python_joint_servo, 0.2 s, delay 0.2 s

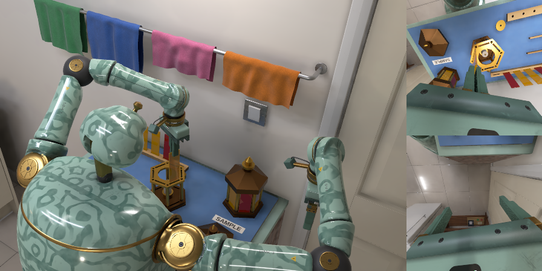R joints 128 76 -99 104 -132 140 -127, 410 -434 273, 0 -1 -100, 98 20 0, 110. L joints 139 15 -113 100 155 -90 73, 419 34 269, 0 0 -100, 43 91 0, 3. Torso joints 317. Base. Camera -446 -561 1119, 70 39 -60, 52 -86 4
right.servo_j([2.242, 1.333, -1.723, 1.811, -2.303, 2.439, -2.209])
right.gripper.move(0.110)
left.servo_j([2.432, 0.259, -1.978, 1.748, 2.711, -1.571, 1.276])
left.gripper.move(0.003)
torso.move(0.317)
base.move(0.000, 0.000, 0.000)

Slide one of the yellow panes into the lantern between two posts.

left.servo_j([2.416, 0.261, -1.983, 1.767, 2.681, -1.545, 1.280])
left.gripper.move(0.000)
